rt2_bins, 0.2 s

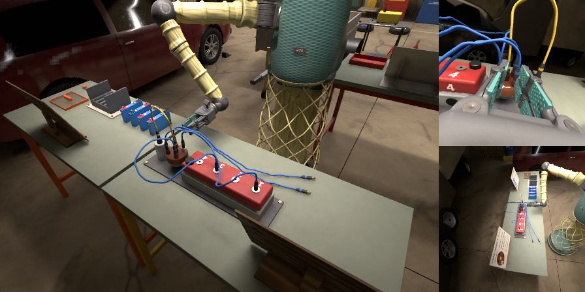R 680 -384 172, 95 -28 -11, -29 -95 -10, 24. Camera 1478 140 815, -71 -33 -63, -40 92 -4

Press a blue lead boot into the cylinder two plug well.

0 118 161 134 146 141 119 201
